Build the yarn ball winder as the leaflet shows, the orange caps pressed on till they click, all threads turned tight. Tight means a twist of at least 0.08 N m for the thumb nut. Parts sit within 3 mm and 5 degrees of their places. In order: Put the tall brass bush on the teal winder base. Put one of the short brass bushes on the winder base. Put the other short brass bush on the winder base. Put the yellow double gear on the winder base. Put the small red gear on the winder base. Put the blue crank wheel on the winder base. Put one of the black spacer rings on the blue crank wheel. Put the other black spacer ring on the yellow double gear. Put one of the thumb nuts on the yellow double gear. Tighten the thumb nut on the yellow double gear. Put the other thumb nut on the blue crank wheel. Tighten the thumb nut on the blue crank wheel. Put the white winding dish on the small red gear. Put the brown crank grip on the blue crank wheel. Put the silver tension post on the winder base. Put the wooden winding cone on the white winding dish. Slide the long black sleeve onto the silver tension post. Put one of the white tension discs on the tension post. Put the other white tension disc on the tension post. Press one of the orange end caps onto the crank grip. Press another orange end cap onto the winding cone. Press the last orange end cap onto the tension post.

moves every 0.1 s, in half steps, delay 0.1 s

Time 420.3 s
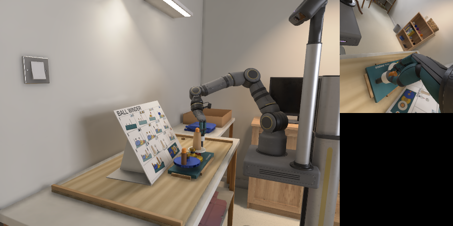C509 R541567517500600500510500400009t514528604i520551605m504549605e609499553

hold
hold
R500502500
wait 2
Rt500512496i499493498m500495498
Rt500504499i500498499m500498499
Rt500499500i500501500m500501500
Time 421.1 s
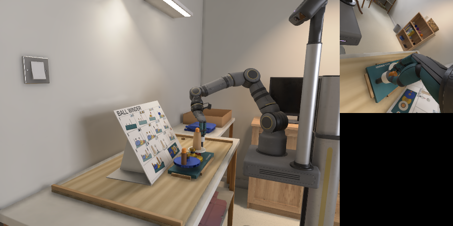C509 R541568517500600500510500400009t514528604i520551605m504549605e609499554

Rt500499500i500501500m500502500
Rt500498500i499502500m500502500
Rt500498500i500502500m500503500
Rt500495500i500506500m500507500
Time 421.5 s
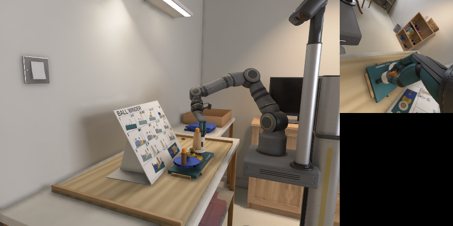C509 R541568517500600500510500400013t514526605i520552606m504551605e609499554

Rt500490500i500513500m500513501
Rt499485500i500520499m501516500
Rt499486500i500518499m501514500
Ri500508500m501511500
